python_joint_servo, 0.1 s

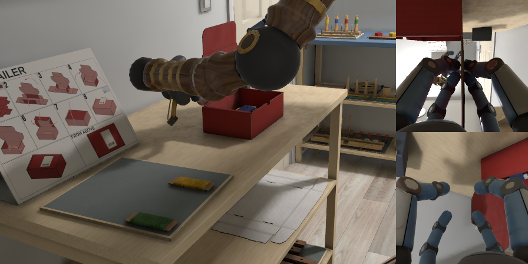R joints 88 68 -118 119 68 -34 -62, 592 -266 166, 47 54 -70, -21 84 50, 65, tips 0 -43 179, 43 -1 179, 0 42 179, -42 0 179. L joints 67 41 -97 86 115 -63 -135, 611 69 145, 0 -95 -31, 71 22 -67, 13, tips 0 15 179, 17 0 179, 0 -17 179, -15 0 179. Torso joints 504. Base. Camera -83 1254 485, 49 -81 -33, -86 -51 -5
right.servo_j([1.545, 1.178, -2.066, 2.076, 1.181, -0.594, -1.077])
right.gripper.move(0.065)
right.move_thumb(0.000, -0.043, 0.179)
right.move_index(0.043, -0.001, 0.179)
right.move_middle(0.000, 0.042, 0.179)
right.move_ring(-0.042, 0.000, 0.179)
left.servo_j([1.162, 0.719, -1.696, 1.500, 2.005, -1.098, -2.362])
left.gripper.move(0.013)
left.move_thumb(0.000, 0.015, 0.179)
left.move_index(0.017, 0.000, 0.179)
left.move_middle(0.000, -0.017, 0.179)
left.move_ring(-0.015, 0.000, 0.179)
torso.move(0.504)
base.move(0.000, 0.000, 0.000)

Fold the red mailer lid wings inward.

right.move_thumb(0.000, -0.042, 0.179)
left.gripper.move(0.008)
left.move_thumb(0.000, 0.014, 0.178)
left.move_index(0.015, 0.000, 0.178)
left.move_middle(0.000, -0.015, 0.178)
left.move_ring(-0.013, 0.000, 0.179)
